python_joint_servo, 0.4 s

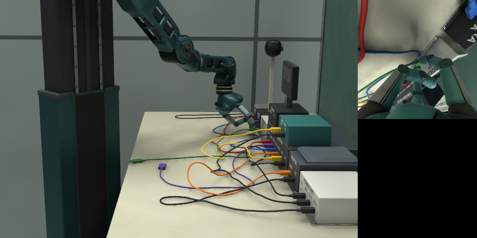R joints -93 38 43 -5 -87 54, 147 533 29, 56 34 -76, 53 55 64, 24, tips 0 29 106, 11 6 150, -16 10 152. Torso joints 785. Base. Camera 1223 -898 480, -69 69 -23, 70 71 1
arm.servo_j([-1.620, 0.672, 0.743, -0.082, -1.510, 0.935])
arm.gripper.move(0.024)
arm.move_thumb(0.000, 0.029, 0.106)
arm.move_index(0.011, 0.006, 0.150)
arm.move_middle(-0.016, 0.010, 0.152)
torso.move(0.785)
base.move(0.000, 0.000, 0.000)

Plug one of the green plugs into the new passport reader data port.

arm.servo_j([-1.598, 0.724, 0.637, -0.081, -1.454, 0.917])
arm.gripper.move(0.009)
arm.move_index(-0.003, -0.001, 0.141)
arm.move_middle(-0.001, 0.000, 0.143)
base.move(0.000, 0.000, 0.001)
